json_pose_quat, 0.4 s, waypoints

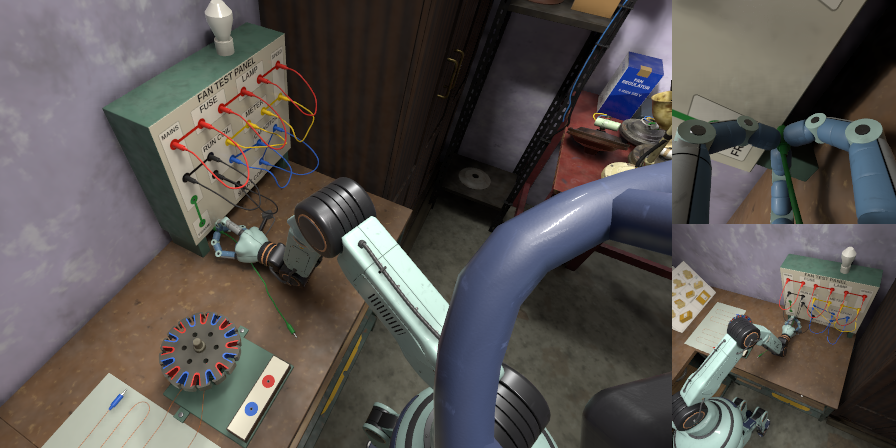R 669 -180 67, 100 0 -3, -3 0 -100, 7, tips 0 -12 128, 10 3 131, -11 3 131. Base. Camera 140 236 852, 26 -58 -77, -88 -46 5
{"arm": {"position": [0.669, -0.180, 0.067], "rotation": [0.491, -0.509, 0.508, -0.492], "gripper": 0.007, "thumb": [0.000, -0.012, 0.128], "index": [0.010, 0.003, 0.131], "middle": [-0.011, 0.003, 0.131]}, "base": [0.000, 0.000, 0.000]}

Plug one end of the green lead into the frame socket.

{"arm": {"position": [0.668, -0.179, 0.070], "rotation": [0.497, -0.503, 0.500, -0.500], "gripper": 0.000, "thumb": [0.000, -0.011, 0.127], "index": [0.000, 0.000, 0.123], "middle": [0.000, 0.000, 0.123]}}
